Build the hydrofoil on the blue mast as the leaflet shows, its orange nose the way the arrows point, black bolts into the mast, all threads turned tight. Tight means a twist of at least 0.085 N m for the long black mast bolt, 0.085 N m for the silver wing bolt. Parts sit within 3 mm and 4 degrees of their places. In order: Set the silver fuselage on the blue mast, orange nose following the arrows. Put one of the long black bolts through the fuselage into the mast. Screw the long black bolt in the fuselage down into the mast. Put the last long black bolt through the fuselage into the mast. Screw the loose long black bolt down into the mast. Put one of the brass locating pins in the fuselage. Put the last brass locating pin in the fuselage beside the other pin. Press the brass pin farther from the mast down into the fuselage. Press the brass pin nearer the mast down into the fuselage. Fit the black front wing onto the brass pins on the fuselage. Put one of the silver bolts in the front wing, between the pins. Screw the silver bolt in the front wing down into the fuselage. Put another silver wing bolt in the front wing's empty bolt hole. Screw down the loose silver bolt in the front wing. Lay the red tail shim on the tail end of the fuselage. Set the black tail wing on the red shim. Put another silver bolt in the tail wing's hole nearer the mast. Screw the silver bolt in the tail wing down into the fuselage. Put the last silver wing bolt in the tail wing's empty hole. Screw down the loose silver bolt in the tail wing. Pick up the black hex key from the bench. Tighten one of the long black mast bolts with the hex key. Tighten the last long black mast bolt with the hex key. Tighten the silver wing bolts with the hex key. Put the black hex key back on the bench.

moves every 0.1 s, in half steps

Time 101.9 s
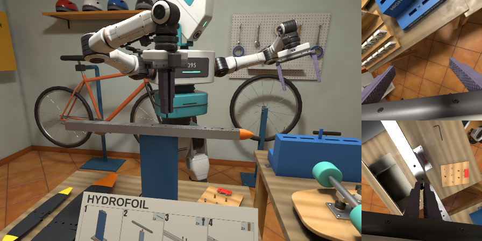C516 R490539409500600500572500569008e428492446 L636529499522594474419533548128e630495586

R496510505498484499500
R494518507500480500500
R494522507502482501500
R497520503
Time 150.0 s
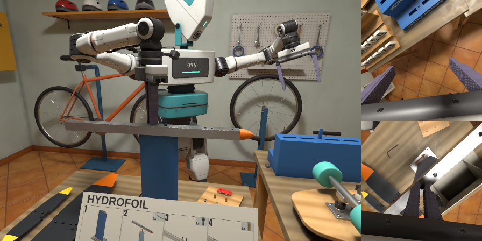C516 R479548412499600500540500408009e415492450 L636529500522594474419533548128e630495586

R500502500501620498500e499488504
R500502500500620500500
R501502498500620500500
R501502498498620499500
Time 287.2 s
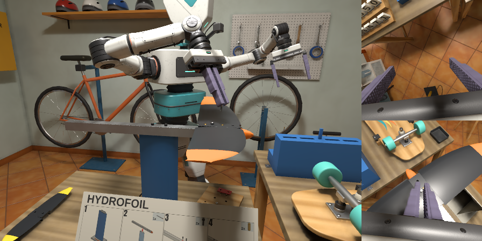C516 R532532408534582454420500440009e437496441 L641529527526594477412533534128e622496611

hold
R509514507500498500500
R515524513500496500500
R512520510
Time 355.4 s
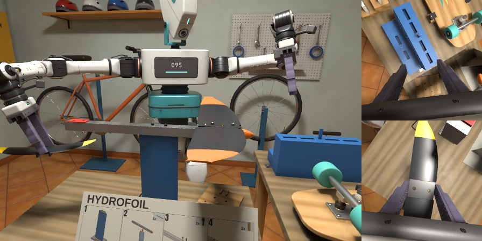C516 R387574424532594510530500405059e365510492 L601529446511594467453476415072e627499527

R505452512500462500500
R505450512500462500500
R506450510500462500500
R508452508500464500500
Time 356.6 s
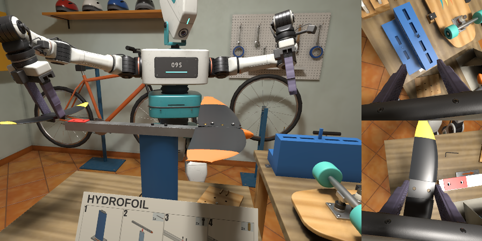C516 R398545425513594532592500462059e380494477 L601529446511594467453476415072e627499527

R544472477500466500500e553462467
R546476476500468500500e555468468
R535484481499476502500e541480478
R520492487498486499500e525488484
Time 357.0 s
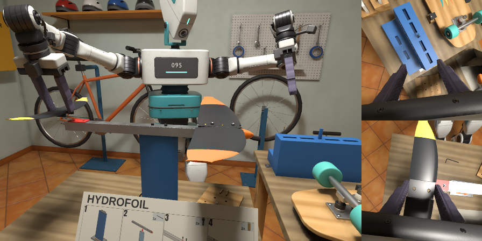C516 R407540420505594534599501484059e391487470 L601529446511594467453476415072e627499527

hold
R502500499500500500500
hold
hold
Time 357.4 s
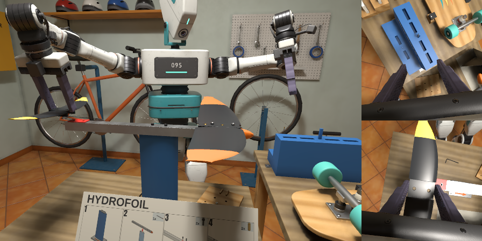C516 R408540419504594534599500486059e392486470 L601529446511594467453476415072e627499527

R513500506
R528504510
R540506513
R544510514
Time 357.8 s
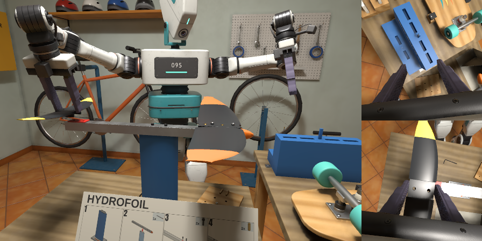C516 R413541421504594534599501486059e391486470 L601529446511594467453476415072e627499527

R534514512
R521516508
R510514503
R502508501501500498500
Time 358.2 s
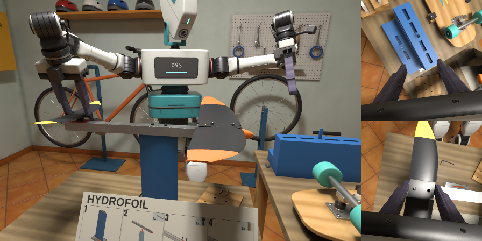C516 R418544423504594534599500486059e390487471 L601529446511594467453476415072e627499527

hold
hold
hold
R500502500
R500506500
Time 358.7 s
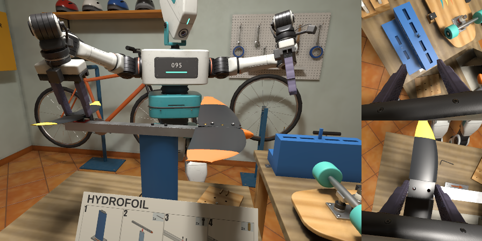C516 R418544423505594534599500486059e390488471 L601529446511594467453476415072e627499527

R501508498
R499508498
R500508500
R500508500
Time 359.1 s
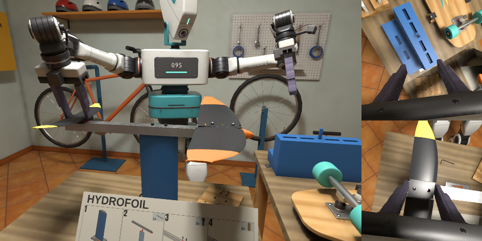C516 R418546422505594534599500486059e390488470 L601529446511594467453476415072e627499527

R500508500
R500508500
R500506500
R500506500
R500500500
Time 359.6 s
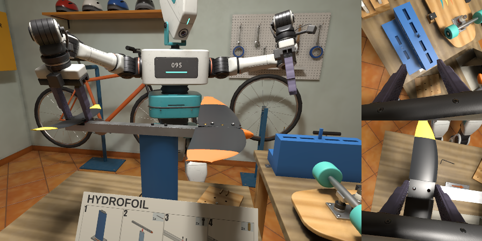C516 R418547422505594534599500486059e390489470 L601529446511594467453476415072e627499527

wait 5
R500500500500500500513
hold
hold
hold
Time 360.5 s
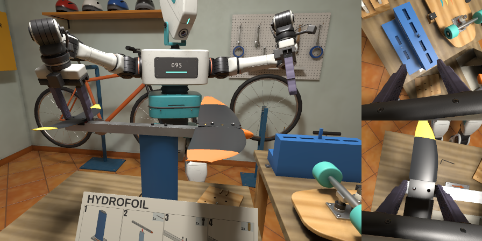C516 R418547422505594534599500486072e390489470 L601529446511594467453476415072e627499527

hold
hold
R500494500
R500480500
R506464502499502502460
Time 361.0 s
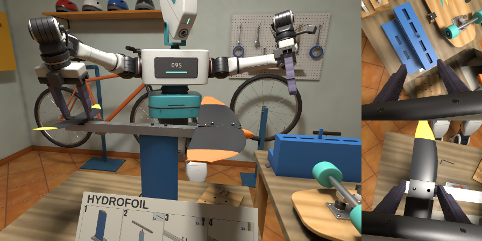C516 R418546422505594534599500486072e390488470 L601529446511594467453476415072e627499527

R513450504497506503460
R538456513493518504460
R578484526485534508461
R602514535478548511500e478480525
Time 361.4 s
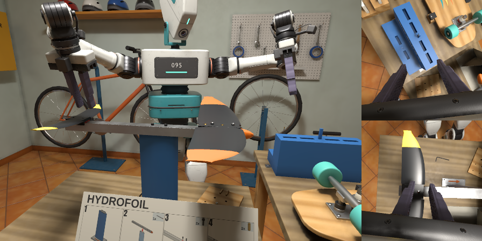C516 R427538425505596527596503472032e389484473 L601529446511594467453476415072e627499527

R608538536476552510500e484482520
R605558533478554506500e493490510
R599570532479556502500e501496502
R593578530480556498500e507498496
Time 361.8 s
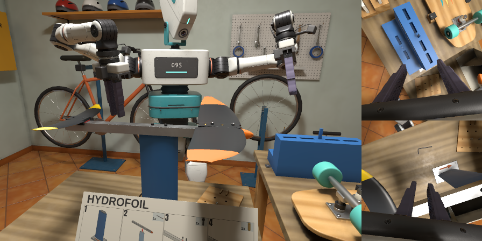C516 R449549433506600508577500437026e388481475 L601529446511594467453476415072e627499527

R588586529478556496500e518498486
R580596525479556494500e529500479
R573602522479556492500
R567606519480556490500
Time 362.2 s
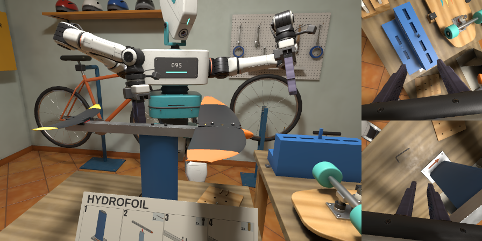C516 R467569438507599489545487412026e394481471 L601529446511594467453476415072e627499527

R564608516481554486500
R563608513482552484500
R567608513480550484500
R573602512480548482500
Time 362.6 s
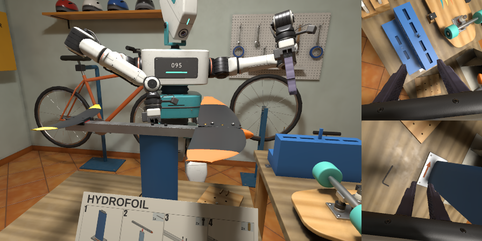C516 R481592442509595471506471405026e411488460 L601529446511594467453476415072e627499527

R582596511479546480500
R589588508479548478500
R598580507480550474500
R605574504484552469500
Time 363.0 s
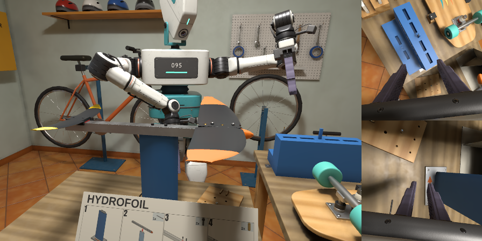C516 R500611444510589455467460414026e433511454 L601529446511594467453476415072e627499527

R609568503487556465500e595616518
R610558500493562459500e589606531
R609550497496568453500e574602541
R597540496503566453500e558588543
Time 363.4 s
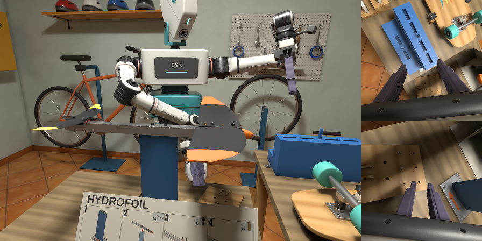C516 R523624444512583445423473442026e452534460 L601529446511594467453476415072e627499527

R582528496507560454500e545566540
R558518493506546464500
R535510493505530476500
R518506497504516487500
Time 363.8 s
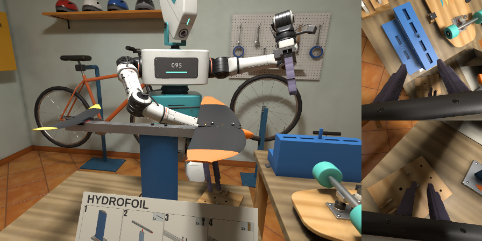C516 R536628444514582445404497473026e459545466 L601529446511594467453476415072e627499527

hold
hold
R501500498
hold
hold
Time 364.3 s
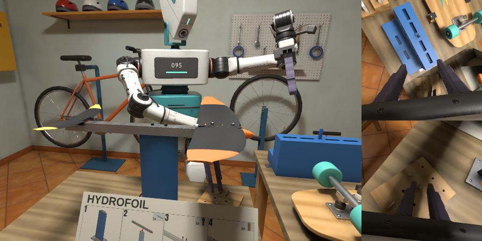C516 R537629443514582445403500475026e459545467 L601529446511594467453476415072e627499527

R501510490
R503522480498500499500
R505534481
R504540485
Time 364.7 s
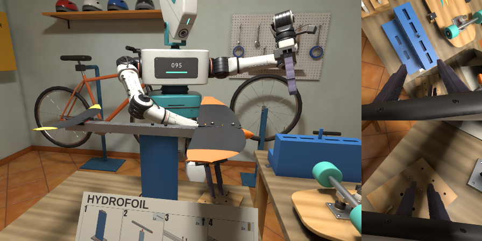C516 R538633440514582444403500475026e460547468 L601529446511594467453476415072e627499527

R503538490
R501530496
R500520500
R500510500
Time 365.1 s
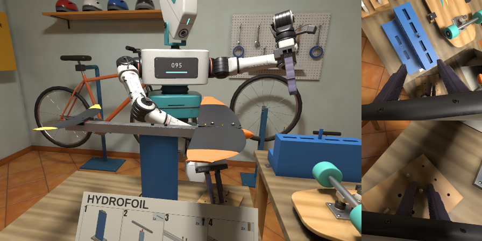C516 R538640439514582444403500475026e462551471 L601529446511594467453476415072e627499527

R500504500
hold
hold
R500500500500500500474
hold
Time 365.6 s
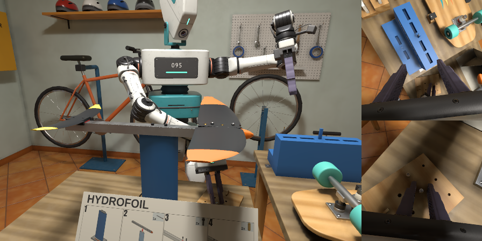C516 R538640439515582444403500475022e462551471 L601529446511594467453476415072e627499527

hold
hold
hold
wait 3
R500488500
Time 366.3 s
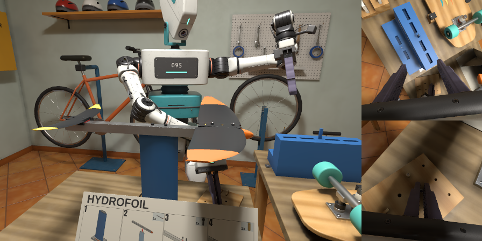C516 R538640439515582444403500475009e462551471 L601529446511594467453476415072e627499527

R500474500
R498458499
R494446500497498503500
R469434498487486515500
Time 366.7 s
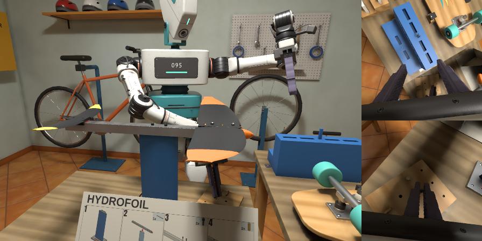C516 R537630439514581443404498473009e460547468 L601529446511594467453476415072e627499527

R441428494477472529500e475442462
R415436491470464541500e473436463
R396448487467462551500e471440469
R385450487470466550500e466440472
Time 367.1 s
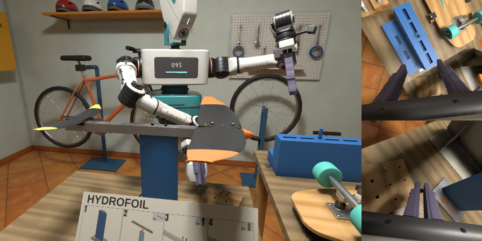C516 R518616437508570429420462453009e453534460 L601529446511594467453476415072e627499527

R382446484476474543500e459438474
R387438481485486531500e445430474
R395430481495498517500
R403420481503508505500
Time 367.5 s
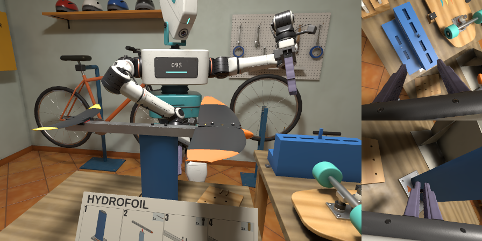C516 R495602434502565424433444451009e441519454 L601529446511594467453476415072e627499527

R412412480508516494500
R418408481513522485500
R422404482516526482500e382426521
R426404483514528479500e389430533
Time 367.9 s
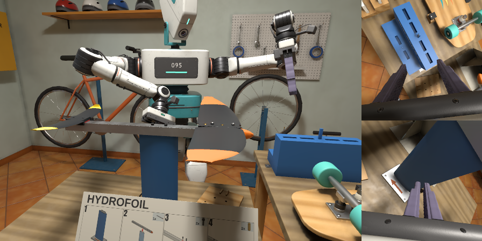C516 R477582430498572430420457458009e416503456 L601529446511594467453476415072e627499527

R428402484514530479500
R429402486512530478500
R426402490510528480500
R424404491507528481500
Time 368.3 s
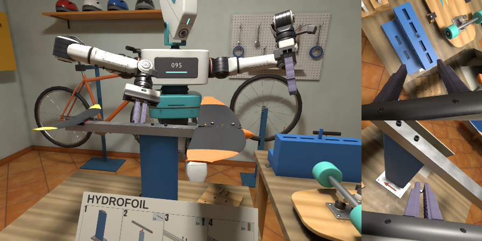C516 R461560427497578438407475473009e392493467 L601529446511594467453476415072e627499527

R421406494507526483500e420472571
R416410497504526485500e423480576
R409416498502526484500e428496580
R404432502500526484500
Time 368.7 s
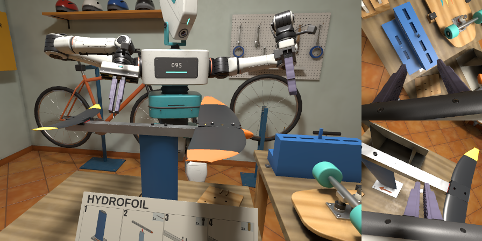C516 R442541427496580441401488491009e375489484 L601529446511594467453476415072e627499527

R401448506500526484500
R411470506502524486500
R430486505503520488500
R455496504502514492500
